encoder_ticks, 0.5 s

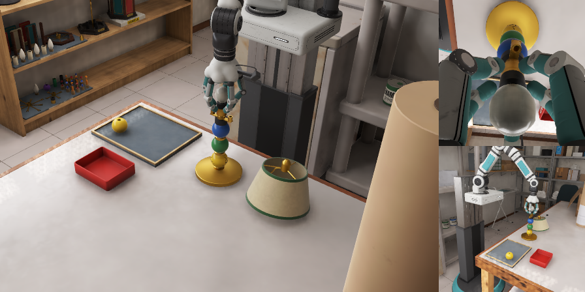R joints -19 25 115 0 40 64, 511 153 251, 0 0 -100, 70 -71 0, 38, tips 0 -27 146, 25 -8 146, 16 22 146, -16 22 147, -26 -9 146. Torso joints 897. Base. Camera 1581 910 1005, -67 -48 -57, -60 80 4
1836,2330,3355,2046,2509,2781,38,0,-27,146,25,-8,146,16,22,146,-16,22,147,-26,-9,146,897,0,0,2048

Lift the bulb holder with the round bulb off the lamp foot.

1836,2330,3354,2048,2508,3451,38,0,-27,146,26,-9,147,16,22,146,-16,22,147,-26,-9,146,897,0,0,2048
